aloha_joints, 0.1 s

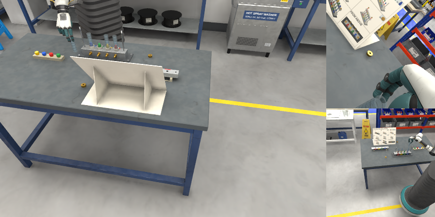R joints 22 30 95 13 -83 28, 525 -453 1018, 1 -1 -100, 88 -48 1, 18, tips 15 31 124, 23 64 125, 6 64 125, -10 43 56, -22 42 51. Torso joints 448. Base. Camera 1795 -829 1663, -53 46 -71, 65 76 1
[0.382, 0.531, 1.651, 0.219, -1.440, 0.485, 0.19, 0.015, 0.031, 0.124, 0.023, 0.064, 0.125, 0.006, 0.064, 0.125, -0.010, 0.043, 0.056, -0.022, 0.042, 0.051, 0.448, 0.000, 0.000, 0.000]

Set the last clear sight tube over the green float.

[0.428, 0.381, 1.709, 0.108, -1.528, 0.414, 0.03, 0.016, 0.043, 0.120, 0.022, 0.057, 0.123, 0.006, 0.058, 0.123, -0.010, 0.042, 0.056, -0.022, 0.042, 0.051, 0.448, 0.000, 0.000, 0.000]
